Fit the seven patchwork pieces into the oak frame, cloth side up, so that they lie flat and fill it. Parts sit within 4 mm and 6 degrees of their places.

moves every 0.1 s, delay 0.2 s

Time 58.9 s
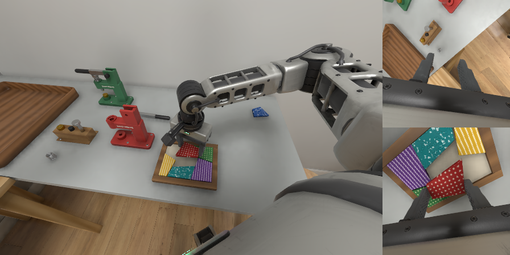C549 R498608312500600501410499544066e569542321 L414540293487593535533537413046e377519226 E474549

hold
R500502499
hold
R500500500
hold
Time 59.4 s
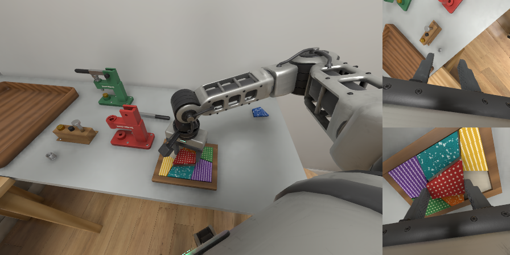C549 R496611309500600500407500538066e566543322 L414540293487593535533537413046e377519226 E474549

R500502500
R500504500
R500504500
R500504500
R500504500
R500504500
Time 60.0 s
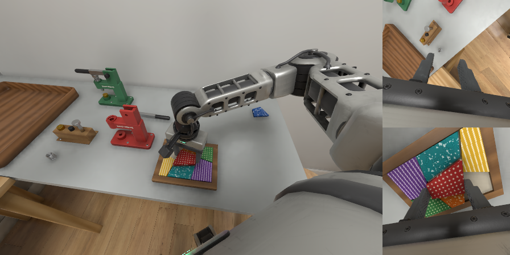C549 R496612309500600500407500538066e566544322 L414540293487593535533537413046e377519226 E474549

R500504500
R500503500
R500502500
hold
hold
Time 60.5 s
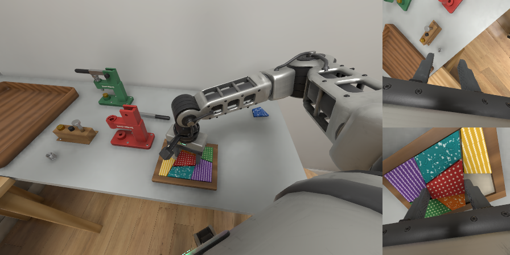C549 R496614309500600500407500538066e566545322 L414540293487593535533537413046e377519226 E474549

R500500500500500499510
R500500500500500499508
hold
hold
hold
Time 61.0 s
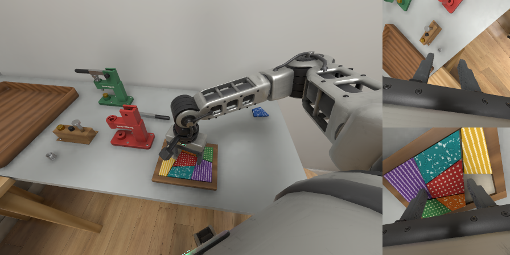C549 R496615309500600500407500538075e565545322 L414540293487593535533537413046e377519226 E474549

hold
R500495500
R501490501
R506485505501502501500
R514484510501504501500
R525487518502506502500
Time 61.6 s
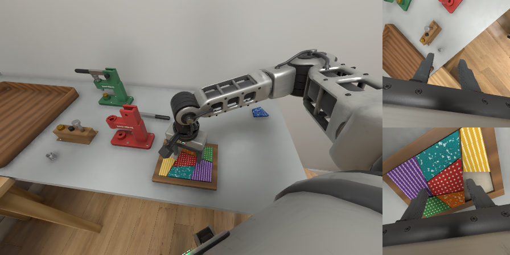C549 R496612309500600500407500538074e566544322 L414540293487593535533537413046e377519226 E474549

R534491526504509503500
R542494534508513504500
R548497538511516505500
R551500539513518505500
R551501539514520504500
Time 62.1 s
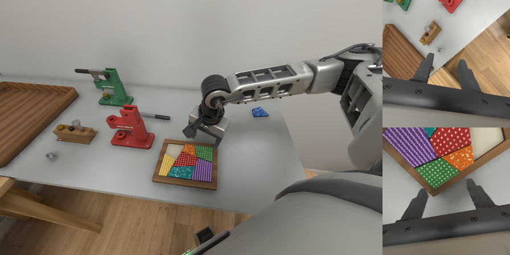C549 R514606323495599510416491553074e584539315 L414540293487593535533537413046e377519226 E474549

R551501540513521503500
R551501541512521502500
R551502540509521502500
R550502538504520502500
R548503537494518502500
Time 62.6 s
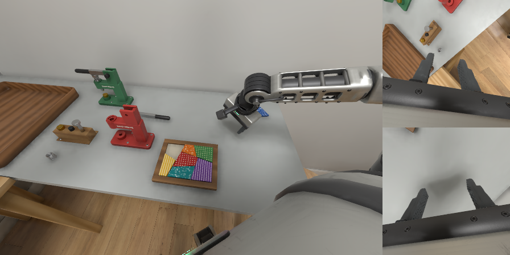C549 R539607342497594533439472574074e605536298 L414540293487593535533537413046e377519226 E474549

R545504535485516502500
R541505533480514502500e488499517
R537505530480512503500
R533506527485510503500
R528511521490507502500
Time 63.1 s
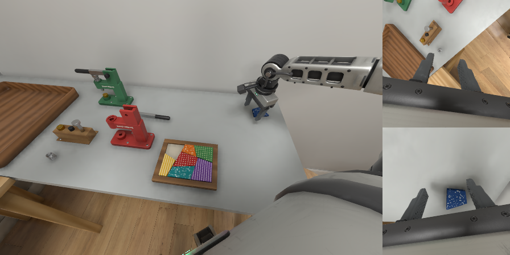C549 R565609361503598518468484593074e606534297 L414540293487593535533537413046e376519226 E474549

R519515514495505501500
R510518508498503500500
R505517503
R502512501
R501506500
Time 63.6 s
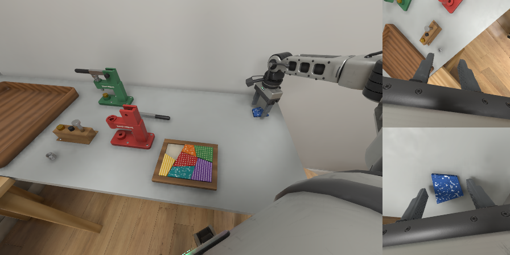C549 R577616371500600500480500598074e598537306 L414540293487593535533537413046e377519226 E474549

hold
R500500500
hold
R500500500500500500474
hold
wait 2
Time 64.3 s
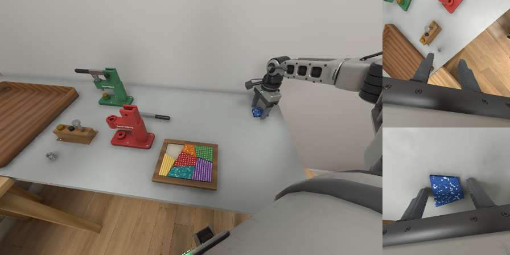C549 R578618371500600500480500598074e597539306 L414540293487593535533537413046e377519226 E474549

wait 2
R500495500500500500490
R499489499
R493482496501498500500
R485479492503495499500
R474481485509493498500
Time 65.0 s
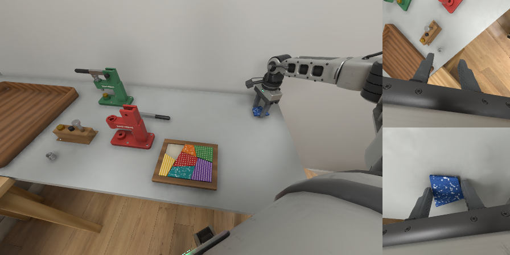C549 R577616371500600500480500598054e597538306 L414540293487593535533537413046e377519226 E474549

R463485478515490497500
R455489473521487497500
R450493471524485497500
R449497471520483498500
R450499472512482499500
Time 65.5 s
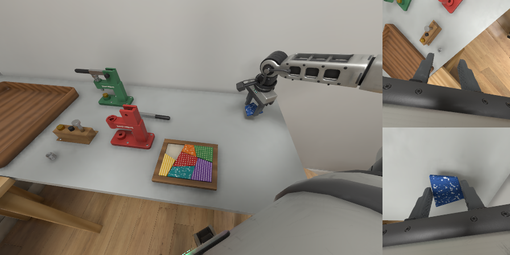C549 R562607362504597523464480591054e606534298 L414540293487593535533537413046e377519226 E474549

R449500471503481499500
R447500468496480498500e480504522
R444500467493479498500e474502527
R444500467493478497500
R444500467491479496500
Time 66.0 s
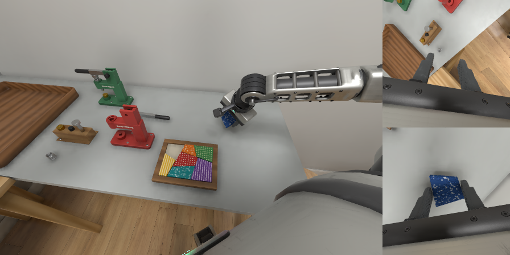C549 R534606346495592539436467569054e602536301 L414540293487593535533537413046e376519226 E474549

R444500468488480495500
R446501469485481493500
R448502470484483492500
R454502473487487493500
R461502477491491494500
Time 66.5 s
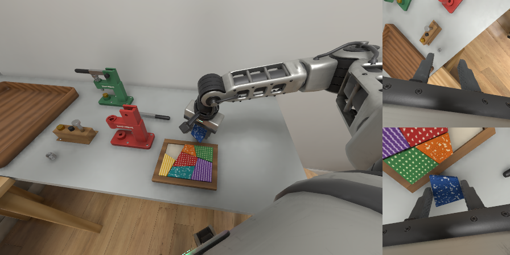C549 R503606329492598517411485544054e579539318 L414540293486593535533537413046e377519226 E474549

R470504482495494496500e461501507
R479507488498496498500
R488508494499498500500
R496508497499499500500
R500505500
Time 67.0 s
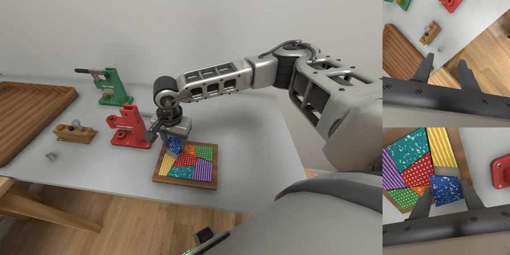C549 R484608318500600501405500530054e555541324 L414540293487593535533537413046e377519226 E474549

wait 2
R500500500
hold
R500502500
R500504500
R500504500
